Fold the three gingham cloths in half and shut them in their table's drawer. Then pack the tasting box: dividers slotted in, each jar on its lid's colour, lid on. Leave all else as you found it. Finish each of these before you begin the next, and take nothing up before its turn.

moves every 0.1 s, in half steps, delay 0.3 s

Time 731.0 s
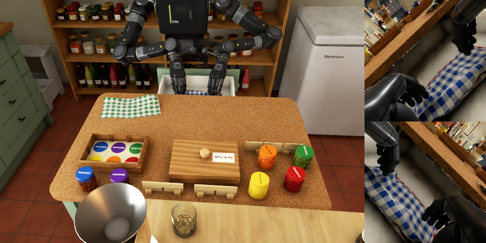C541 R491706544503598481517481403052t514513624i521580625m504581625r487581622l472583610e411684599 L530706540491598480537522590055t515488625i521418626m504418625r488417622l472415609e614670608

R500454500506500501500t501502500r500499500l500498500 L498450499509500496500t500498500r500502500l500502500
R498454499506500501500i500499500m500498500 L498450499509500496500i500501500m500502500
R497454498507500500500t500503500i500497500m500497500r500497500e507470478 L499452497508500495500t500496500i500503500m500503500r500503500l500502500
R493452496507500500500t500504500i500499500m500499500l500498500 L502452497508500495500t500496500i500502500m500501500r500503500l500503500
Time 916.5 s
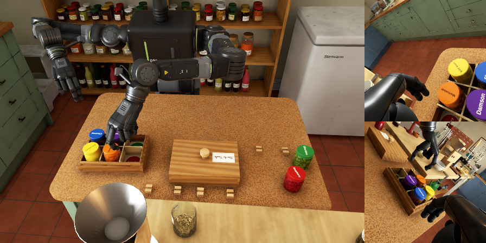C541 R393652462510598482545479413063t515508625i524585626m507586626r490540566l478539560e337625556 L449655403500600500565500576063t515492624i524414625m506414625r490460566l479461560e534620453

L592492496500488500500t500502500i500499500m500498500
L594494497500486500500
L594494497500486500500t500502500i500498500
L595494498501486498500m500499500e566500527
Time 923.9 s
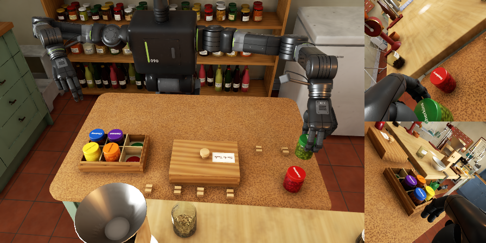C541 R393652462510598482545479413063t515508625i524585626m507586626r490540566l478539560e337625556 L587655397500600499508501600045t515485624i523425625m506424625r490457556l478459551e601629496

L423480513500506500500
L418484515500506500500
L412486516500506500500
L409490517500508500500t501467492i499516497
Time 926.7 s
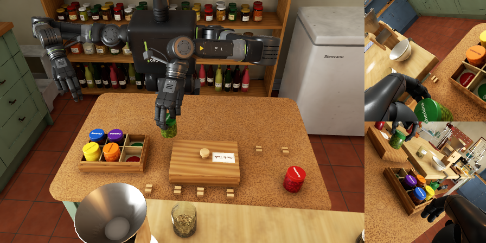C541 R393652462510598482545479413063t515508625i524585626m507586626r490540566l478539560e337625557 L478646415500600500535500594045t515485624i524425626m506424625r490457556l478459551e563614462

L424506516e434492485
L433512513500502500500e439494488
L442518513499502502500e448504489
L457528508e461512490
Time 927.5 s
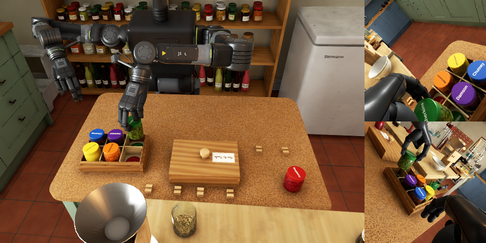C541 R393652462510598482545479413063t515508625i524585626m507586626r490540566l478539560e337625556 L451652419500600500540500592045t515485624i524425626m506424625r490457556l478459551e540613455

hold
hold
hold
hold
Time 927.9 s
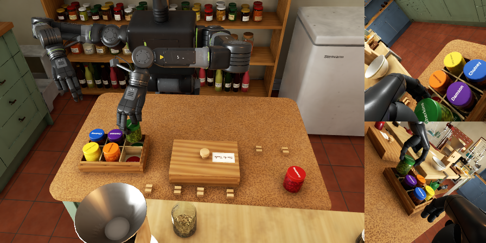C541 R393652462510598482545479413063t515508625i524585626m507586626r490540566l478539560e337626556 L450655419500600500540500592045t516485624i524425625m507424625r490457556l478459551e539615455

L506496501
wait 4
L502498501
L503502502
L503506502
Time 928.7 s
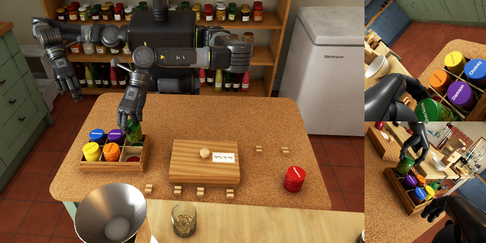C541 R393652462510598482545479413063t515508625i524585626m507586626r490540566l478539560e337626556 L450655419500600500540500592045t516485624i524425625m507424625r490457556l478459551e539615455

L503508502
L502508501t502467491
L502508501
L503510502
L503510502
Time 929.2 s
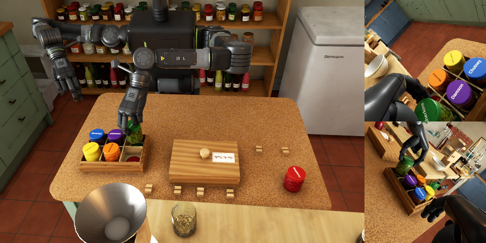C541 R393652462510598482545479413063t515508625i524585626m507586626r490540566l478539560e337626556 L451656419500600500540500592045t516485624i524425625m507424625r490457556l478459551e539615455

L503510502
L502510501
L502510501
L502510501
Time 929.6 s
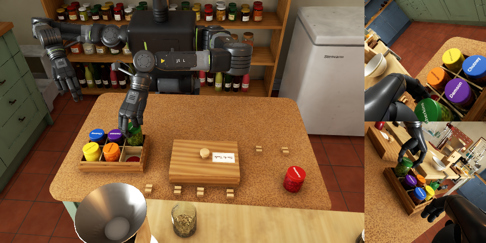C541 R393652462510598482545479413063t515508625i524585626m507586626r490540566l478539560e337626556 L451659419500600500540500592045t515485624i524425625m507424625r490457556l478459551e539617454

L502508504
L502508504
L503510502
L502510501
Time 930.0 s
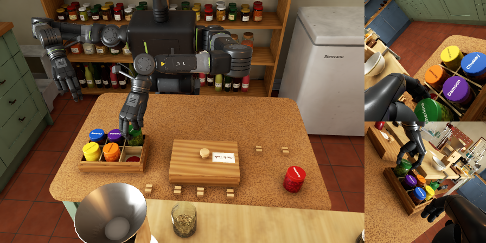C541 R393652462510598482545479413063t515508625i524585626m507586626r490540566l478539560e337626556 L451661419500600500540500592045t515485624i524425625m507424625r490457556l478459551e539618454

L502510501
L501510503
L502510504
L503510502
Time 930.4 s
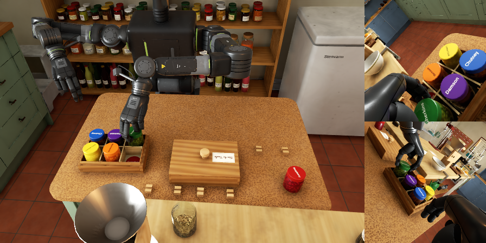C541 R393652462510598482545479413063t515508625i524585626m507586626r490540566l478539560e337626556 L451664419500600500540500592045t515485624i524425625m507424625r490457556l478459551e540620454

L503508502
L502506501
L502504501
L502504501
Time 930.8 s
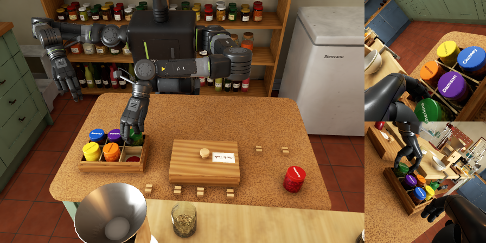C541 R393652462510598482545479413063t515508625i524585626m507586626r490540566l478539560e337626556 L451666419500600500540500592045t515485624i524425625m507424625r490457556l478459551e540621454

L502504501
L503506502
L502496501
hold
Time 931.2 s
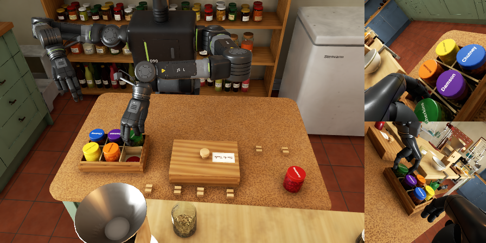C541 R393652462510598482545479413063t515508625i524585626m507586626r490540566l478539560e337626556 L451668419500600500540500592045t515485624i524425625m507424625r490457556l478459551e540622454

hold
hold
hold
hold
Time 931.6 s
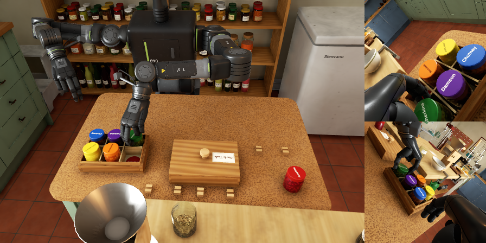C541 R393652462510598482545479413063t515508625i524585626m507586626r490540566l478539560e337626556 L451668419500600500540500592045t515485624i524425625m507425625r490457556l478459551e540622453

L503498502t501478496i499510498m500512496
Lt500495500i500502500m500503500
Lt500501500i500499500m500499500
Lt500501500i500499500m500499500
Lt500501500i500498500m500498500
Lt500502500i500498500m500498500
Lt500506500i499493500m500493500r500501502l500501501
Li499492500m500492500r500504504l500502505
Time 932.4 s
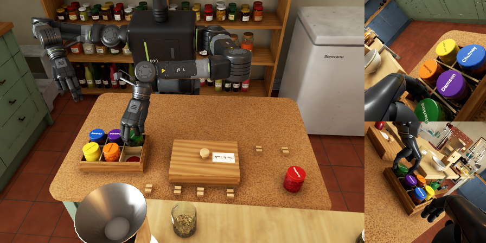C541 R393652462510598482545479413063t515508625i524585626m507586626r490540566l478539560e337626556 L451668419500600500540500592050t515488625i524423625m507422625r490457556l478459551e540622454

Lt500503500m500495500r500501505
Lr500501503
Lt500499500r500499504l501500502
Ll501500502
Lr500499503
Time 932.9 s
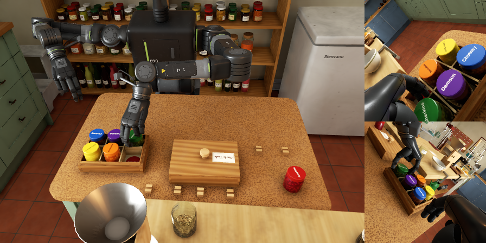C541 R393652462510598482545479413063t515508625i524585626m507586626r490540566l478539560e337626556 L451668419500600500540500592062t515493625i523416626m507415625r490459559l478460554e540622454

Lr500500502l500500502
Ll500500502
Lr500501501
L502486501r500501501
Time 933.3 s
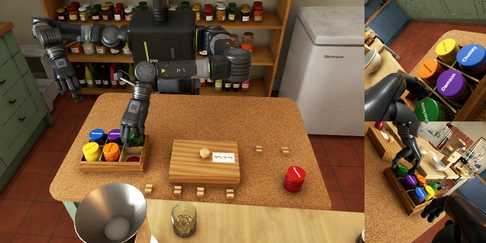C541 R393652462510598482545479413063t515508625i524585626m507586626r490540566l478539560e337626556 L451668419500600500540500592062t515492625i523415626m507415625r490458564l479461557e540622454

L503468502r500501501
L513448499
L525440494
L547446485500498500500
L568460479t500501500i500499500m499499500
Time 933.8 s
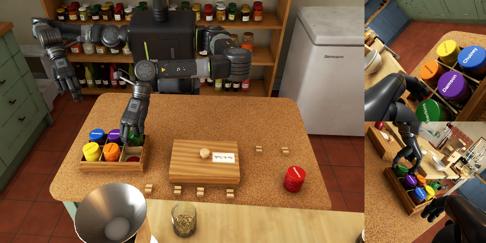C541 R393652462510598482545479413063t515508625i524585626m507586626r490540566l478539560e337626556 L451666419500600500540500592062t515492625i523415626m507415625r490460565l479461559e540621454

L582472474500496500500e559492515
L582484474500496500500i500498500m500498500e562496518
L582488474500494500500t500501500e561500519
L582492474t500502500m500498500e557504519
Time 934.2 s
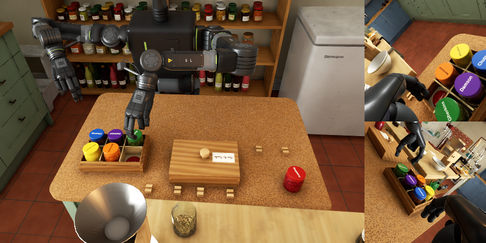C541 R393652462510598482545479413063t515508625i524585626m507586626r490540566l478539560e337626556 L458656416500600500539500592062t515492625i523414626m507415625r490460566l479461559e546618455

L585490473500494500500i500499500
L586494471500494500500t500502500i500499500
L586494471500494500500i500498500m500499500
L586494471500494500500t500502500m500498500
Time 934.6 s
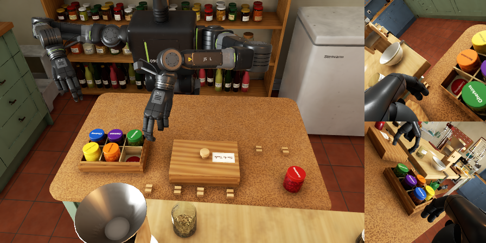C541 R393652462510598482545479413063t515508625i524585626m507586626r490540566l478539560e337626556 L473654411500600500536500593065t515493625i523413626m506413625r490460566l479461559e557617459

L588494472500494500500i500498500
L588494472500494500500t500502500m500498500
L588494472500494500500e542504526
L585496473500494500500t500502500i500499500m500498500e538502526
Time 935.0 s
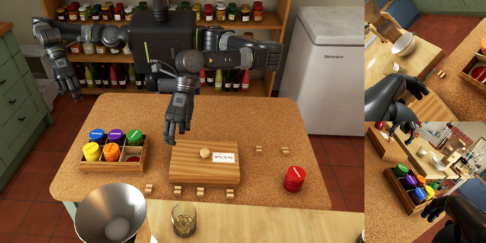C541 R393652462510598482545479413063t515508625i524585626m507586626r490540566l478539560e337626556 L489653406500600500533500594069t515495625i523411626m506411625r490460566l479461559e568619463

L585496473500494500500m500499500e535506524
L586498471500494500500e531510522
L586500471500494500500e532508525
L586498471500494500500
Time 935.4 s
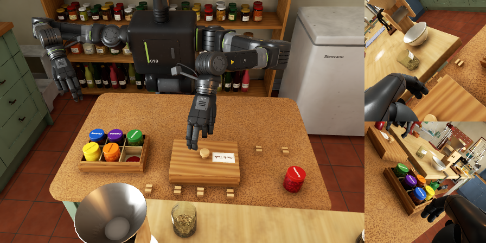C541 R393652462510598482545479413063t515508625i524585626m507586626r490540566l478539560e337626556 L505652400500600500529500596072t515497625i524410626m506409625r490460566l479461559e576621468

L588498472498494499500
L589500471498494499500
L588502472500494500500
L589504471500494500500
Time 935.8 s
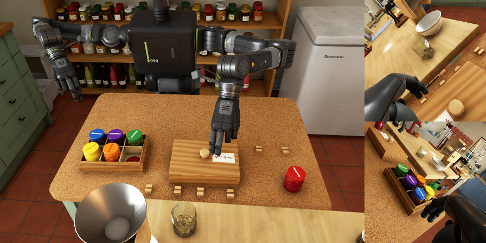C541 R393652462510598482545479413063t515508625i524585626m507586626r490540566l478539560e337625556 L521652394500600500526500597074t515498625i524409626m506409625r490460566l479461559e582622473

L588506472500494500500
L586504471498494499500
L585506473500494500500e507502507
L585508473e506500506
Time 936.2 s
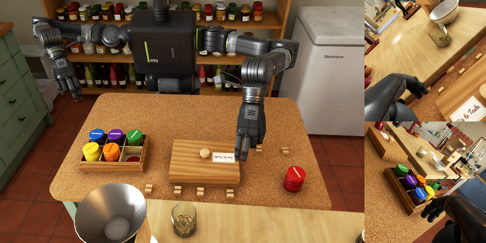C541 R393652462510598482545479413063t515508625i524585626m507586626r490540566l478539560e337625556 L538653389500600501522500598074t515498625i524409626m506409625r490460566l479461559e585625476

L582508474500496500500
L577510475
L574510476498498499500
L573518477498498499500
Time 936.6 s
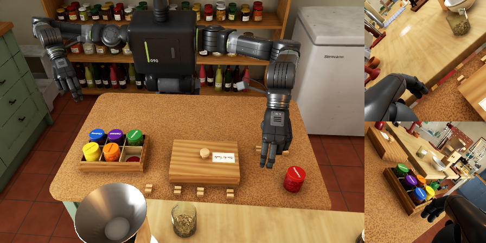C541 R393652462510598482545479413063t515508625i524585626m507586626r490540566l478539560e337625556 L554655383500600501518499598074t515498625i524409626m506409625r490460566l479461559e587625477

L564532481
L550550484
L532560490
L517554496
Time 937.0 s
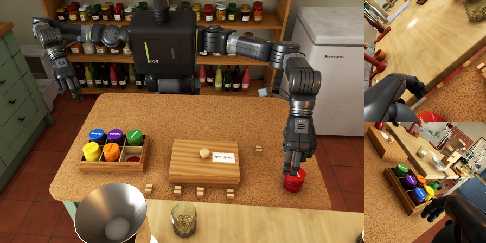C541 R393652462510598482545479413063t515508625i524585626m507586626r490540566l478539560e337626556 L569657378500600500517500599074t515498625i524409626m506409625r490460566l479461559e586627476

L504534500
hold
hold
hold
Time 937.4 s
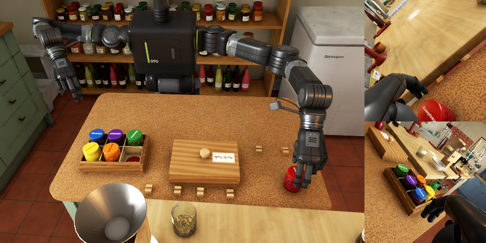C541 R393652462510598482545479413063t515508625i524585626m507586626r490540566l478539560e337626556 L576668375500600500517500599074t515498625i524409626m506409625r490460566l479461559e586631475

hold
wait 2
L498498503
hold
L498498503
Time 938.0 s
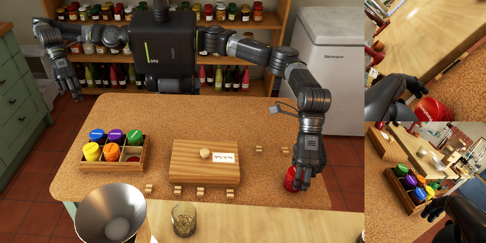C541 R393652462510598482545479413063t515508625i524585626m507586626r490540566l478539560e337626556 L576670375500600500517500599074t515498625i524409626m506409625r490460566l479461559e586632476

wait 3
Lt500497500i500503500m500504500
Lt500496500i500504500m500505500
Li500504500m500505500
Lt500496500i500504500m500505500
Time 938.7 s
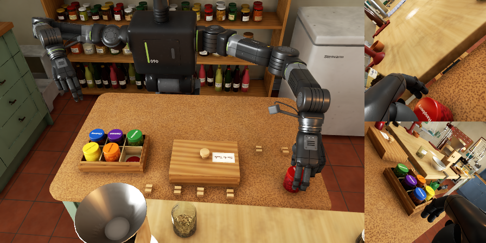C541 R393652462510598482545479413063t515508625i524585626m507586626r490540566l478539560e337626556 L576670376500600500517500599074t515498625i524409626m506409625r490460566l479461559e586632476

Lt500496500i500504500m500505500
Li500504500m500505500
Lt500496500i500504500m500505500
Li500505500m500505500
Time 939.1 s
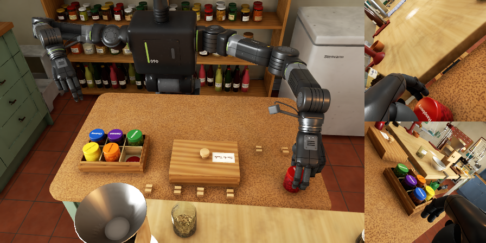C541 R393652462510598482545479413063t515508625i524585626m507586626r490540566l478539560e337626556 L576670376500600500517500599065t515494625i523414626m506415625r490460566l479461559e586632476

Lt500496500i500505500m500505500
Lt500496500i500505500m500505500
Lt500496500i500505500m501500500
Lt500501500i500505500m500499500
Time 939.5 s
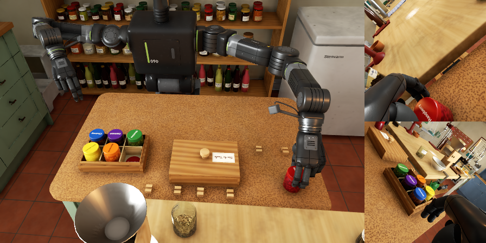C541 R393652462510598482545479413063t515508625i524585626m507586626r490540566l478539560e337626556 L576670376500600500517500599054t515489625i523419626m506421625r490460566l479461559e586632476

Lt500492499i500504499m500505499
Lt501480497i499509498m499511497r500500498l500500498
Lt502468493i499514497m499516496r500500497l501500497
Lt503468492i498515497m500515495
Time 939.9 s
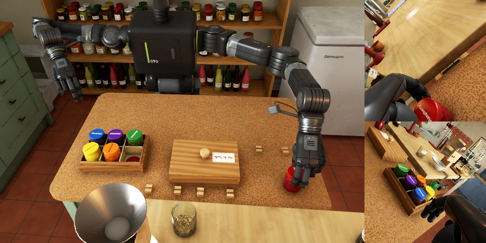C541 R393652462510598482545479413063t515508625i524585626m507586626r490540566l478539560e337626556 L576670376500600500517500599050t515487625i524423626m507422626r490460566l479461559e586632476

Lt503467492i498517497m500517495r500500497l501499497
Lr500500497
Lt502468492l500500498
Lr500500497l500500498
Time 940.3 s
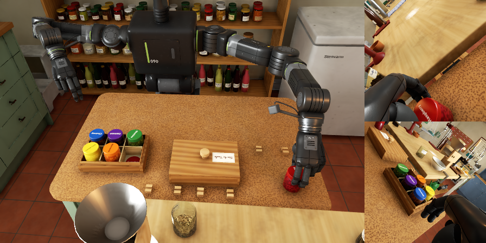C541 R393652462510598482545479413063t515508625i524585626m507586626r490540566l478539560e337626556 L576670376500600500517500599046t515485624i524424625m506424625r490460563l479461557e586632476

hold
Lr500499497l500499498
L501486503
L501470503
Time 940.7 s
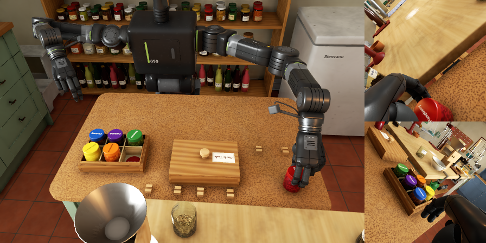C541 R393652462510598482545479413063t515508625i524585626m507586626r490540566l478539560e337626556 L576670376500600500517500599045t515485625i524425626m506424625r491460559l479460554e586632476

L499446502r499499499l500499499e493472496
L496426502
L483416504500502500500
L469416509500504500500r500498499
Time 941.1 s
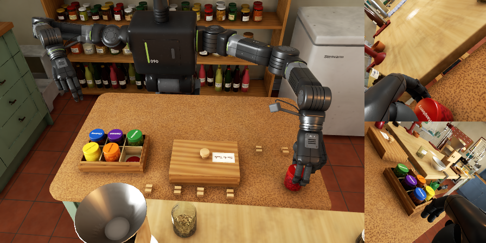C541 R393652462510598482545479413063t515508625i524585626m507586626r490540566l478539560e337626556 L576667376500600500517500599045t515485625i524425626m506424625r491459557l479459552e586632476

L451432510500506500500
L444450514500506500500
L436470516500508500500
L430478518500510500500
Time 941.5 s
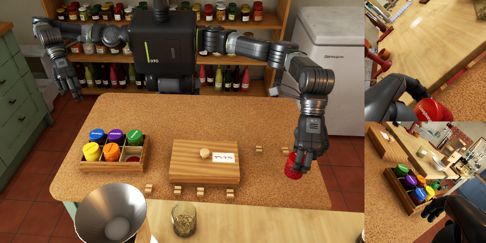C541 R393652462510598482545479413063t515508625i524585626m507586626r490540566l478539560e337625557 L572653376500600500518500598045t515485625i524425626m506424625r490457556l478458551e584625474

L420482518500512500500e496490500
L415486520500514500500
L411488522500514500500
L414490521500514500500
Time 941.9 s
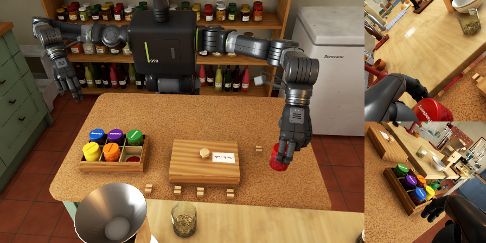C541 R393652462510598482545479413063t515508625i524585626m507586626r490540566l478539560e337625556 L560647379500600500524500597045t515485625i524425626m506424625r490457556l478458551e584623474

L416494521500514500500
L419496520502514501500
L419496520501512503500
L419496520499512502500e482494487
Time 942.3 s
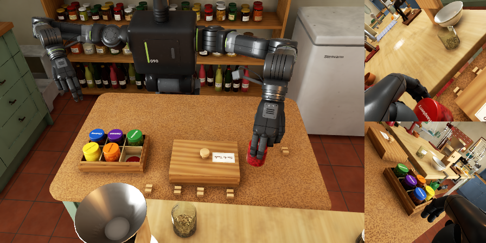C541 R393652462510598482545479413063t515508625i524585626m507586626r490540566l478539560e337626556 L544646383501600500532500595045t515485625i524425626m506424625r490457556l478458551e582622473

L419496520500512500500e480490487
L419496520500512500500e474490481
L420496518500512500500e475492484
L422498520500512500500
